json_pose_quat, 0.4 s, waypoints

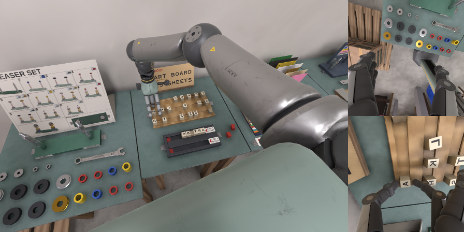R 647 -129 857, -8 0 -100, -98 16 8, 29, tips 0 -25 145, 23 103 129, 0 22 146, -23 100 131. L 347 445 1177, 0 0 -100, 0 -100 0, 126, tips 0 76 145, 23 -74 147, 0 -74 147, -23 -74 147. Base. Head -23 56. Camera 120 -26 1508, 51 -22 -83, -39 -92 0
{"right": {"position": [0.647, -0.129, 0.857], "rotation": [0.031, 0.648, -0.760, -0.028], "gripper": 0.029, "thumb": [0.000, -0.025, 0.145], "index": [0.023, 0.103, 0.129], "middle": [0.000, 0.022, 0.146], "ring": [-0.023, 0.100, 0.131]}, "left": {"position": [0.347, 0.445, 1.177], "rotation": [0.001, 1.000, -0.001, -0.002], "gripper": 0.126, "thumb": [0.000, 0.076, 0.145], "index": [0.023, -0.074, 0.147], "middle": [0.000, -0.074, 0.147], "ring": [-0.023, -0.074, 0.147]}, "base": [0.000, 0.000, 0.000], "head": [-0.402, 0.978]}

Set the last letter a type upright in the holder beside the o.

{"right": {"position": [0.647, -0.129, 0.859], "gripper": 0.018, "thumb": [0.000, -0.019, 0.145], "middle": [0.000, 0.016, 0.146], "ring": [-0.023, 0.102, 0.129]}, "left": {"rotation": [0.001, 1.000, -0.001, -0.001]}, "head": [-0.400, 0.977]}
